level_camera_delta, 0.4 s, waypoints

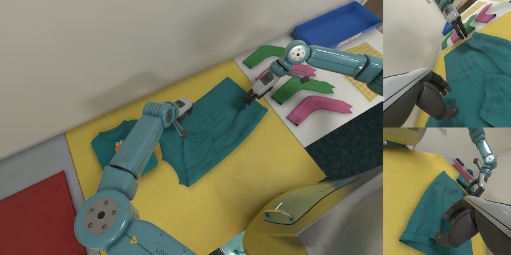R 263 654 397, -1 100 0, -87 -1 -49, 36, tips 15 22 124, 21 72 125, 4 73 125. L -26 654 313, 0 100 0, -50 0 -87, 37, tips 15 -21 124, 21 -73 125, 4 -73 125. Base. Camera 722, 0 92 38, 100 0 0

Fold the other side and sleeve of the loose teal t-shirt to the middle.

R480500530506497506495t500504500i500497499m500498500 L480500515501486500491t500494499i500504499m500503499 B500500500
